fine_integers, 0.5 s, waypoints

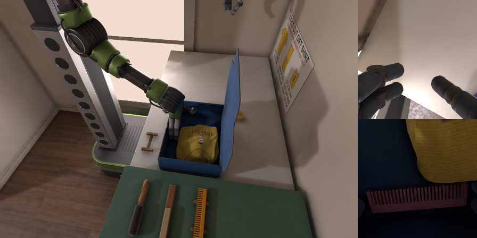R 433 -262 20, 0 -1 -100, 1 -100 1, 116, tips 0 -67 146, 12 66 147, -12 66 146. L 614 224 332, -14 -2 -99, 50 -87 -5, 30, tips 0 24 146, 12 -23 147, -12 -22 146. Base. Camera 551 -815 730, -12 64 -76, 99 17 -2
43320,-26218,2039,31328,94,-2,11637,0,-6734,14556,1151,6601,14706,-1152,6626,14647,61434,22364,33178,-30155,-8063,2207,2952,0,2401,14557,1152,-2276,14652,-1151,-2245,14637,0,0,0

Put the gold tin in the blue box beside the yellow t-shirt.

45673,-27826,17603,31453,1707,5926,11620,0,-6746,14559,1151,6601,14714,-1151,6627,14659,61432,22373,33177,-30160,-8063,2208,2982,0,2379,14532,1152,-2329,14626,-1151,-2269,14615,-8,5,1
